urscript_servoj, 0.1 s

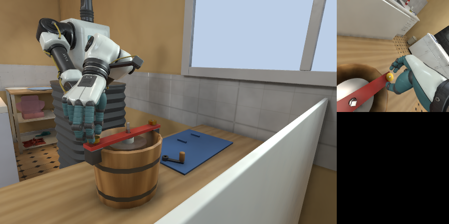R joints 40 -1 80 -29 -94 44, 586 -308 208, 0 0 -100, 60 -80 0, 38, tips 15 20 124, 24 74 126, 6 73 125, -10 40 66, -22 39 60. Torso joints 421. Base. Camera 986 -513 366, -62 75 -23, 76 65 4
servoj([0.6941, -0.0104, 1.3905, -0.5147, -1.6424, 0.7754])
rq_move(153)
set_thumb([0.015, 0.020, 0.124])
set_index([0.024, 0.074, 0.126])
set_middle([0.006, 0.073, 0.125])
set_ring([-0.010, 0.040, 0.066])
set_little([-0.022, 0.039, 0.060])
set_torso([0.421])
set_base([0.000, 0.000, 0.0000])

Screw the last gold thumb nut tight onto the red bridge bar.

servoj([0.6821, -0.0090, 1.3812, -0.5128, -1.6228, 0.7866])
set_middle([0.006, 0.074, 0.126])
set_ring([-0.010, 0.040, 0.065])
set_little([-0.021, 0.039, 0.060])
set_base([0.000, 0.000, -0.0001])
